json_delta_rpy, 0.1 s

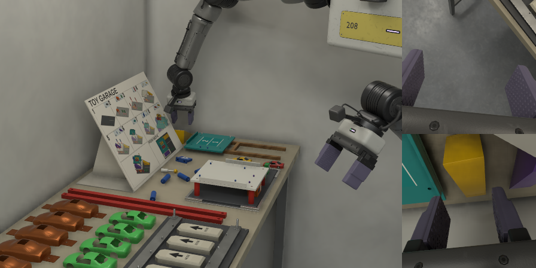R 109 -745 83, -21 -14 -97, 57 -82 0, 50. L 466 197 262, 54 -19 -82, -34 -94 0, 94. Base. Camera 1451 893 724, -62 -72 -31, -76 65 2

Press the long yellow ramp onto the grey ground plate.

{"right": {"position": {"x": 0.0, "y": -0.8, "z": 0.0}}}
